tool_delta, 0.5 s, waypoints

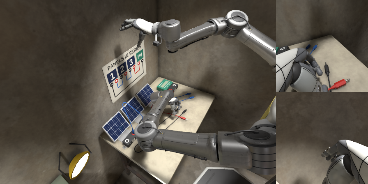R -72 321 807, -60 66 45, -61 -74 28, 104, tips 9 -10 133, 25 112 135, 7 113 135, -11 113 131. L 200 862 732, 33 91 -24, -59 0 -81, 13, tips 16 -30 122, 18 -72 123, 7 -47 80, -11 -43 71. Base. Camera 915, -7 66 75, 99 10 0

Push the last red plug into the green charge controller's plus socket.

R500500500500500500500t500500500i500500500r500500500 L501502517501507498501t500500500i500500500m500500500r500500500 B500500500
